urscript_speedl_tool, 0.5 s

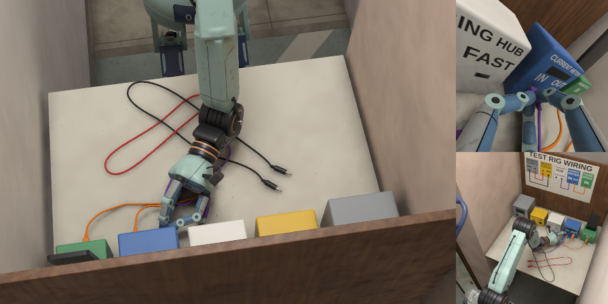R -125 1286 476, -41 19 -89, -91 -20 37, 0, tips 0 -2 142, 6 8 146, -12 1 145. Base. Camera 1328, -1 90 45, 100 1 0

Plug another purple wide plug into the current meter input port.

speedl(in_tool([-0.002, 0.004, -0.006, 0.00, 0.00, 0.00]), a=5)
rq_move(255)
set_thumb([0.000, -0.035, 0.017])
set_index([0.039, 0.024, 0.026])
set_middle([-0.040, 0.018, 0.024])
set_base([0.000, 0.000, 0.000])
